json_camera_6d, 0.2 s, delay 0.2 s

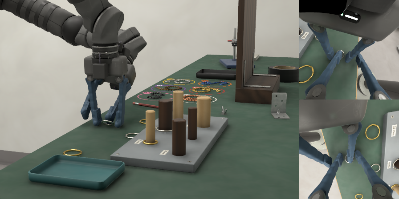R -104 51 1254, 2 97 26, 95 6 -30, 42. L -132 38 1266, -30 78 -55, -95 -17 27, 50. Camera 332, 0 -98 -21
{"right": {"position": [-0.104, 0.051, 1.254], "rotation": [0.303, -0.255, 0.918, 0.953, 0.058, -0.298], "gripper": 0.042}, "left": {"position": [-0.132, 0.038, 1.266], "rotation": [-0.114, -0.597, -0.794, -0.948, -0.175, 0.267], "gripper": 0.050}}

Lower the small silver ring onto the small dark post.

{"right": {"position": [-0.104, 0.051, 1.254], "rotation": [0.302, -0.255, 0.919, 0.953, 0.058, -0.298], "gripper": 0.023}, "left": {"position": [-0.130, 0.034, 1.270], "rotation": [-0.109, -0.593, -0.798, -0.947, -0.181, 0.264], "gripper": 0.050}}
